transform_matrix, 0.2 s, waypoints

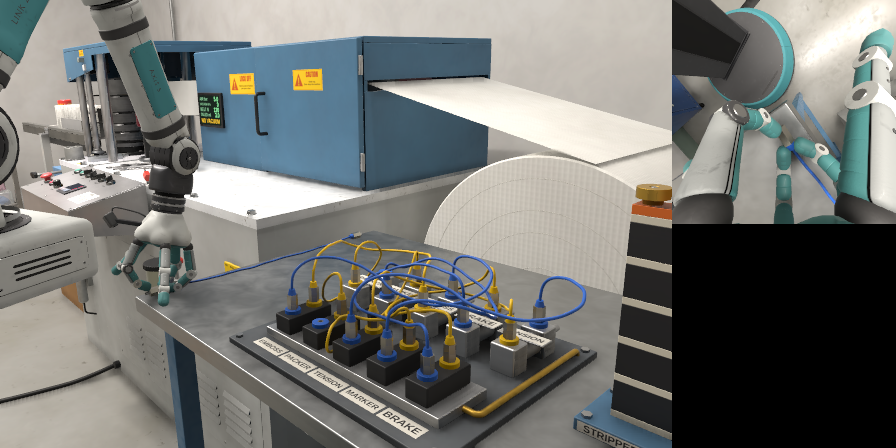R 381 50 810, -24 8 -97, 91 -31 -26, 22, tips 0 -18 133, 109 -35 132, 12 16 133, -11 15 133, -112 -36 130. Base. Camera -289 -756 1189, 82 50 -26, 51 -86 -3
matrix: 0.326 0.913 -0.244 0.381 0.945 -0.315 0.085 0.050 0.001 -0.259 -0.966 0.810; gripper: 0.022; thumb: 0.000 -0.018 0.133; index: 0.109 -0.035 0.132; middle: 0.012 0.016 0.133; ring: -0.011 0.015 0.133; little: -0.112 -0.036 0.130
base: 0.000 0.000 0.000

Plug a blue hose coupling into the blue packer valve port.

matrix: 0.326 0.913 -0.245 0.381 0.945 -0.315 0.085 0.050 0.000 -0.260 -0.966 0.829; gripper: 0.006; thumb: 0.000 -0.015 0.132; index: 0.112 -0.037 0.129; middle: 0.011 0.015 0.132; ring: -0.010 0.014 0.132; little: -0.113 -0.037 0.129
base: 0.000 0.000 0.001
